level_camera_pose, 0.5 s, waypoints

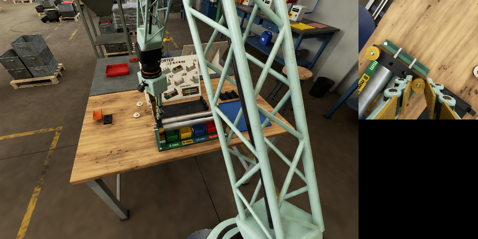R -122 590 640, 1 100 1, -68 0 73, 29. Base. Head -15 45. Camera 738, 0 71 71, 100 0 0
R470648410501600501432500573029 B500500500 E500500

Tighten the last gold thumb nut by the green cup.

R470648410501600500470500595000
